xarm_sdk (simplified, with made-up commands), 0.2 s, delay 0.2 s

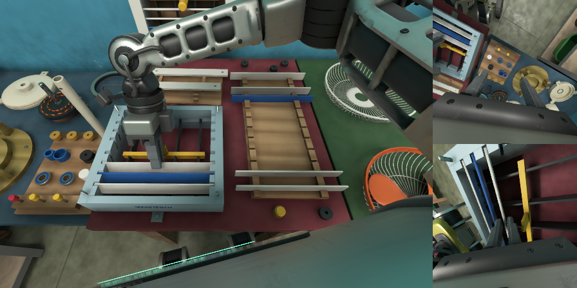R 327 64 68, -41 9 -91, 88 -21 -42, 13. L 338 343 274, 0 0 -100, -2 100 0, 70. Base. Head -13 57. Camera 108 -16 439, 52 -12 -84, -23 -97 0
right.set_servo_cartesian([327.3, 63.8, 68.1, -155.1, 0.1, 76.8])
right.set_gripper_position(98)
left.set_servo_cartesian([338.5, 343.0, 274.2, -180.0, 0.1, -178.9])
left.set_gripper_position(538)
base.move(0.0, 0.0, 0.0)
head.move(-13.2, 57.4)

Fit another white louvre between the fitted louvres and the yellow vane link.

right.set_servo_cartesian([344.8, 36.2, 136.0, -156.1, 0.2, 76.2])
left.set_servo_cartesian([322.6, 268.8, 251.2, -178.9, -1.9, -168.3])
left.set_gripper_position(165)
